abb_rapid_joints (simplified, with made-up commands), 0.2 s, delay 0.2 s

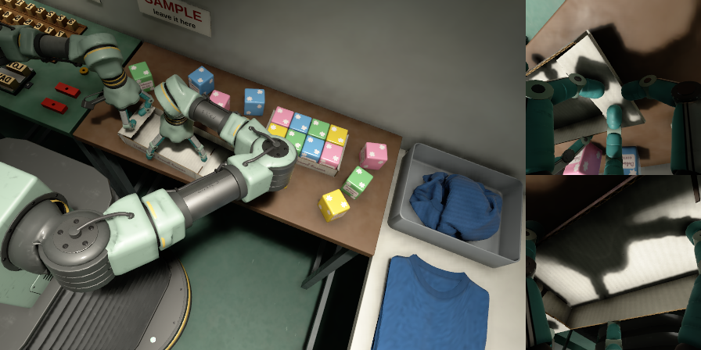R joints 77 38 -92 115 -132 94 25, 433 -127 21, 2 12 -99, -91 -41 -7, 142, tips 0 -85 145, 75 45 143, -74 44 144. L joints 71 19 -79 104 -142 113 129, 446 11 46, -1 -11 -99, 10 99 -11, 23, tips 0 18 133, 18 -9 133, -18 -9 133. Torso joints 394. Base. Camera 5 -469 907, 44 8 -90, 36 -93 9
T_ROB_R: MoveAbsJ [76.6,38.3,-91.8,115.1,-131.5,93.7,25.3], v10, fine, tool0;
T_ROB_R: g_MoveTo 142.1;
T_ROB_R: Set_thumb [0.0,-84.9,144.9];
T_ROB_R: Set_index [75.1,44.6,143.2];
T_ROB_R: Set_middle [-74.3,43.6,143.7];
T_ROB_L: MoveAbsJ [71.2,18.8,-78.8,103.6,-141.8,112.9,129.3], v10, fine, tool0;
T_ROB_L: g_MoveTo 23.1;
T_ROB_L: Set_thumb [0.0,18.3,132.7];
T_ROB_L: Set_index [18.0,-8.9,133.1];
T_ROB_L: Set_middle [-18.1,-9.0,133.5];
Set_torso [393.8];
Set_base [0.0,0.0,0.0];

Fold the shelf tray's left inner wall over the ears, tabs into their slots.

T_ROB_R: MoveAbsJ [74.7,39.4,-90.8,114.7,-130.7,91.0,24.4], v40, fine, tool0;
T_ROB_R: g_MoveTo 141.4;
T_ROB_R: Set_thumb [0.0,-80.6,146.2];
T_ROB_R: Set_index [61.2,36.0,149.6];
T_ROB_R: Set_middle [-70.3,40.9,146.1];
T_ROB_L: MoveAbsJ [68.2,20.1,-78.5,102.8,-142.3,109.8,128.4], v60, fine, tool0;
T_ROB_L: g_MoveTo 20.0;
T_ROB_L: Set_thumb [0.0,18.2,132.5];
T_ROB_L: Set_index [16.2,-8.7,132.9];
T_ROB_L: Set_middle [-16.1,-9.0,132.9];
Set_base [0.1,-0.2,0.0];
